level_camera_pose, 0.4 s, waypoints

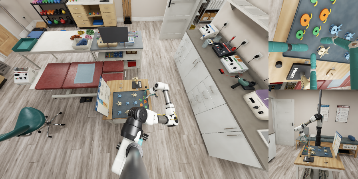R 154 1089 489, -38 93 1, -93 -38 2, 36, tips 0 -18 168, 23 14 199, -24 14 199. Base. Head -69 61. Camera 2030, 0 88 47, 100 0 0
R539772372462593501407462502036t500500500i500500500m500500500 B500500500 E500500

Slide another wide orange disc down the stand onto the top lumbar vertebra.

R539772372462593501407462502048i509505500m492505500
